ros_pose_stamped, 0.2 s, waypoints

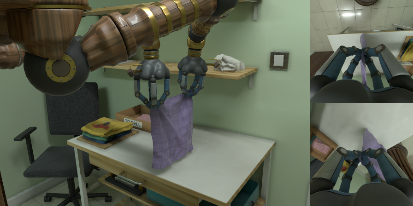R 819 -118 312, 5 18 -98, -100 4 -4, 3, tips 0 -12 175, 10 0 173, 2 11 174, -10 -2 174. L 548 -119 325, 0 0 -100, -66 75 0, 3, tips 0 12 175, 8 -2 173, -2 -11 174, -10 3 174. Base. Camera -219 -731 617, 76 59 -28, 61 -79 -4
right_pose: {position: {x: 0.8188, y: -0.1183, z: 0.3120}, orientation: {x: -0.693, y: 0.715, z: 0.049, w: 0.079}}
right_gripper: {position: 0.0032}
right_thumb: {thumb_x: 0.0000, thumb_y: -0.0120, thumb_z: 0.1748}
right_index: {index_x: 0.0104, index_y: 0.0002, index_z: 0.1734}
right_middle: {middle_x: 0.0016, middle_y: 0.0108, middle_z: 0.1738}
right_ring: {ring_x: -0.0103, ring_y: -0.0024, ring_z: 0.1738}
left_pose: {position: {x: 0.5476, y: -0.1190, z: 0.3249}, orientation: {x: -0.355, y: 0.935, z: 0.001, w: 0.000}}
left_gripper: {position: 0.0027}
left_thumb: {thumb_x: 0.0000, thumb_y: 0.0118, thumb_z: 0.1749}
left_index: {index_x: 0.0083, index_y: -0.0016, index_z: 0.1731}
left_middle: {middle_x: -0.0023, middle_y: -0.0105, middle_z: 0.1742}
left_ring: {ring_x: -0.0100, ring_y: 0.0030, ring_z: 0.1738}
base: {forward: 0.0000, left: 0.0000, turn_left: 0.000}

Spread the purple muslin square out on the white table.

right_pose: {position: {x: 0.8183, y: -0.1157, z: 0.3040}, orientation: {x: -0.693, y: 0.715, z: 0.049, w: 0.079}}
right_gripper: {position: 0.0000}
right_thumb: {thumb_x: 0.0000, thumb_y: 0.0032, thumb_z: 0.1645}
right_index: {index_x: -0.0122, index_y: 0.0000, index_z: 0.1575}
right_middle: {middle_x: -0.0003, middle_y: -0.0119, middle_z: 0.1570}
right_ring: {ring_x: 0.0126, ring_y: -0.0001, ring_z: 0.1576}
left_pose: {position: {x: 0.5479, y: -0.1158, z: 0.3171}, orientation: {x: -0.355, y: 0.935, z: 0.001, w: 0.000}}
left_gripper: {position: 0.0000}
left_thumb: {thumb_x: 0.0000, thumb_y: -0.0032, thumb_z: 0.1648}
left_index: {index_x: -0.0131, index_y: 0.0001, index_z: 0.1570}
left_middle: {middle_x: -0.0004, middle_y: 0.0132, middle_z: 0.1569}
left_ring: {ring_x: 0.0125, ring_y: 0.0002, ring_z: 0.1577}
base: {forward: -0.0001, left: -0.0001, turn_left: 0.000}
